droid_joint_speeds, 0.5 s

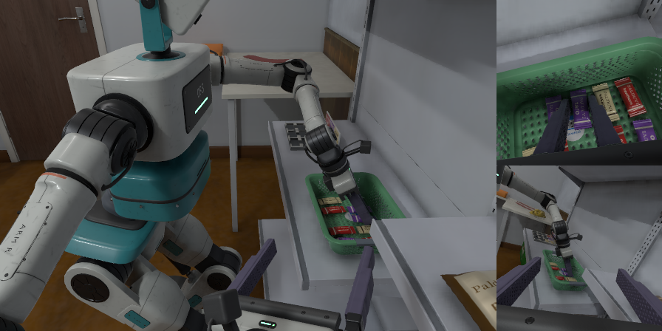R joints -18 65 28 94 -29 81 -96, 399 -338 250, 30 95 -7, 92 -27 27, 128. L joints 84 22 -103 99 -132 75 93, 557 68 23, 54 5 -84, 9 -100 0, 32. Torso joints 206. Base. Camera 364 -694 589, -14 86 -50, 99 16 -1

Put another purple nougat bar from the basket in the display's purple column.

[0.00, 0.00, 0.00, 0.00, 0.00, 0.00, 0.00, 0.00, 0.01, 0.00, 0.01, 0.01, 0.01, 0.01, -0.01, 0.83, 0.000, 0.000, 0.000, 0.000]
